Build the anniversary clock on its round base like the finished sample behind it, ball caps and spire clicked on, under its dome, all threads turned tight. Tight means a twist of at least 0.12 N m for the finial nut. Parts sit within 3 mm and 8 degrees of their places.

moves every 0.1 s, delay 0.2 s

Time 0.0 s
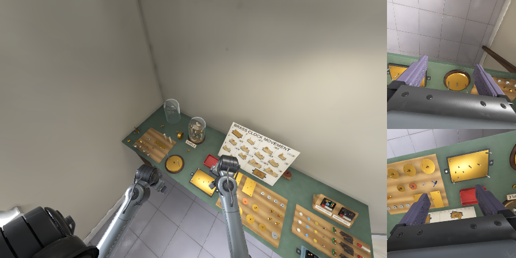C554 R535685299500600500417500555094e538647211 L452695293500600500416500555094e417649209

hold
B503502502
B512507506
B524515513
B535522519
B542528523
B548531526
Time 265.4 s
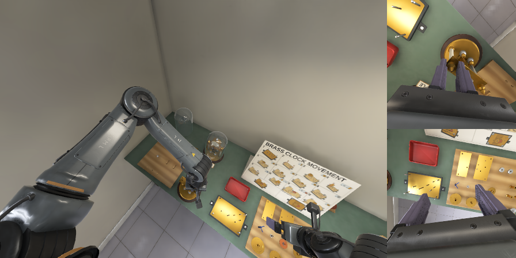C554 R590655247506597525597500477094e625570169 L508686285500600500400500508022e463568318

L500479511500478500500
L500485519500470500500e486491503
L500492526500466500500
L500496530500465500500
L499498531500465500500
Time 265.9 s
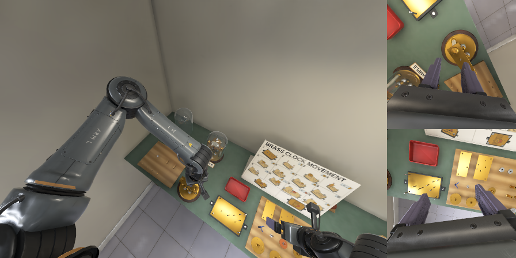C554 R590655247506597525597500477094e625570169 L508675291500600500404500472042e457561320

L499499532500464500500
L500501532500465500500
L500502532500465500500
L500503534500465500500
L499504534500465500500
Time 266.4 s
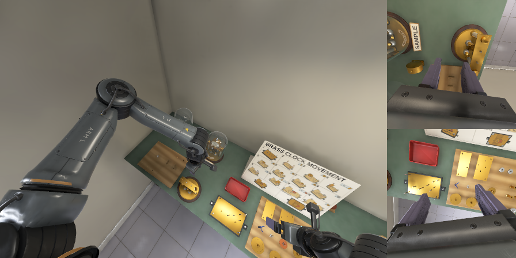C554 R590656247506597525597500477094e625570169 L508675309500600500443500418042e449564322

L500504533500465500500
L500505534501465500500
L500506533501465500500e501507500
L500507533500465500500
L500507532500465500500
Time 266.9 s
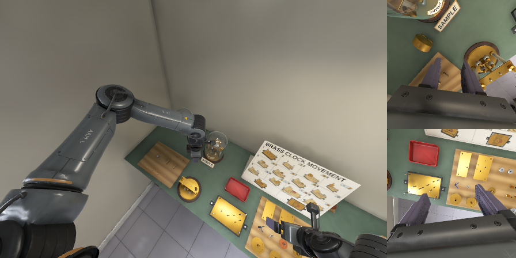C554 R590656247506597525597500477094e625570169 L508677327500600500506500400042e445569322

L499509531501465500500
L500510530501465500500
L500513527500466500500
L500515523500467500500
L500516514501476500500
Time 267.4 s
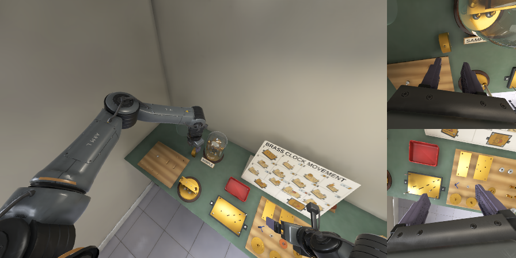C554 R590656247506597525597500477094e625570169 L508682345500600500567500426042e447575322

L500515507501486500500
L500510502500494500500
hold
hold
L500510500501500500500
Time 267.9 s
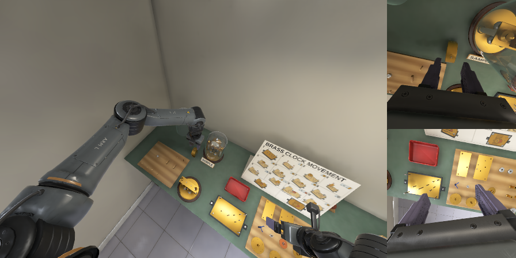C554 R590655247506597525597500477094e625570169 L508689350500600499587500451042e451583320

L500521500
L500527499
L500527500
L500524500
L500520500
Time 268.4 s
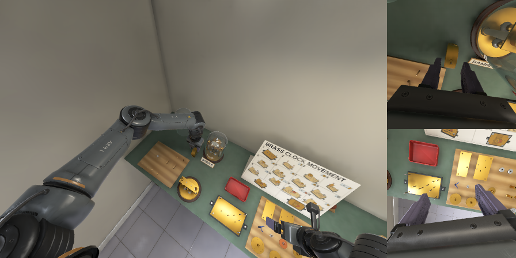C554 R590656247506597525597500477094e625570169 L508698350500600500587500451042e454587319

L500515500
L500511500
L500506500500500499500
hold
hold
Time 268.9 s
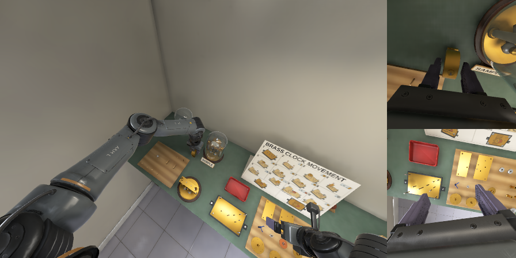C554 R590655247506597525597500477094e625570169 L508707350500600500587500451042e458594316

L500499500500500500460
L500500500500500500460
L500500501501500500460
hold
L500500500500500500500
L500500500500500500473
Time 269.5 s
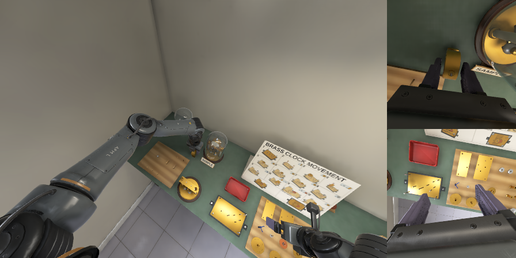C554 R590656247506597525597500477094e625570169 L508707350500600501587500451034e457594316

hold
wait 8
L500490500
L500479500
L501471501
L500467499499499500500
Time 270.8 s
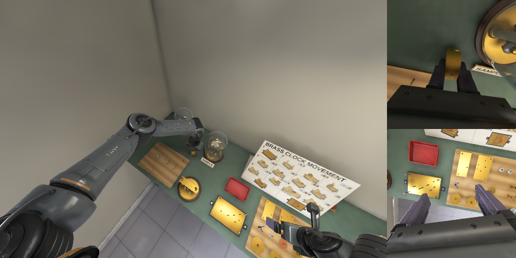C554 R590656246506597525597500477094e625570169 L507706350500600501587500451027e456593317

L499463493499492500500e484477508
L498461485500483500500e480478508
L495465470500475500500e473485506
L493470457500469500500e471490504
L492474450500466499500
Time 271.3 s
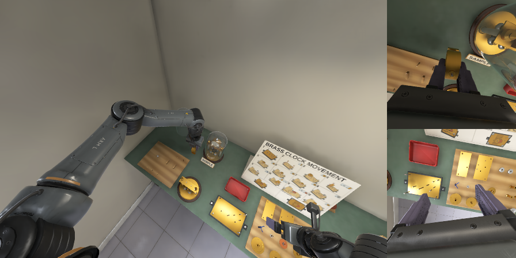C554 R590655247506597525597500477094e625570169 L507687347500600501593500463027e448582321

L493477448500465499500
L493480447499465499500e487490501
L493483447499465499500e496481502
L492486447499465500500e502480502
L492490448499466500500e508485501
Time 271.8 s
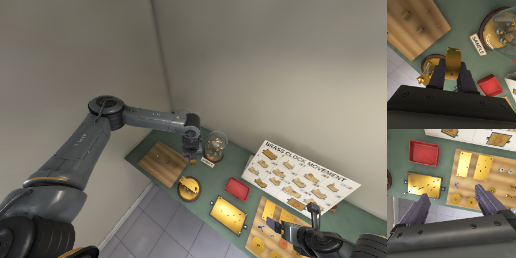C554 R590655247506597525597500477094e625570169 L503673320501600502597498524027e434577322

L493496452499467500500e512488501
L494503460499469499500e514497499
L496509475500478500500
L499513489500488500500
L500509498500495500500
